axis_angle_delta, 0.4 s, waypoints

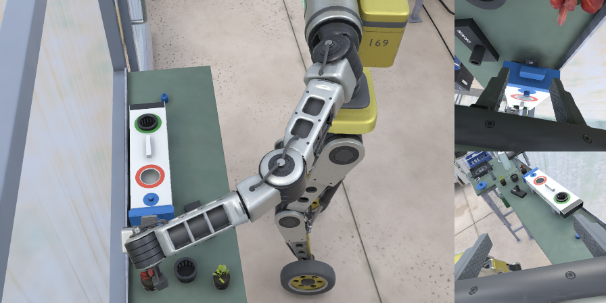R 319 -98 1195, 18 86 -48, 97 -24 -6, 110. L 433 499 954, 10 -64 -77, 99 13 2, 55. Base. Camera 241 1088 1971, 3 -63 -78, -100 -5 0

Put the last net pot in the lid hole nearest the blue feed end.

right position: 0.0 0.0 0.0
left position: -3.2 2.0 0.6; rotation: 0.75 -0.22 -0.63 25.5; gripper: 7.1
base: 0.0 0.0 0.0
